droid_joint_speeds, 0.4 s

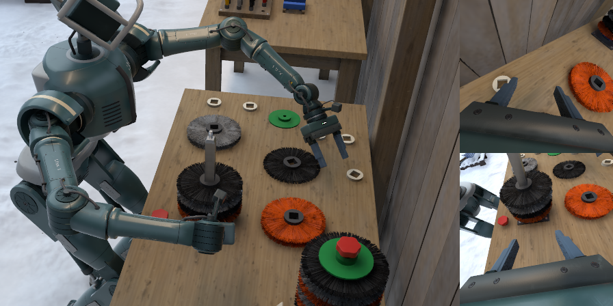R joints 93 54 -95 67 -39 93 -95, 497 -274 895, -23 71 -66, 95 31 0, 74. L joints 100 31 -123 62 -43 25 -30, 711 177 840, 58 -46 -67, -60 -80 3, 74. Torso joints 262. Base. Camera 849 -1239 1932, -24 75 -62, 94 33 3

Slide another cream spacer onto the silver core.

[0.00, 0.00, 0.00, 0.00, 0.00, 0.00, 0.00, 0.32, -0.23, -0.31, -0.12, -0.76, 0.05, 0.00, 0.33, 0.33, 0.000, 0.000, 0.000, 0.000]
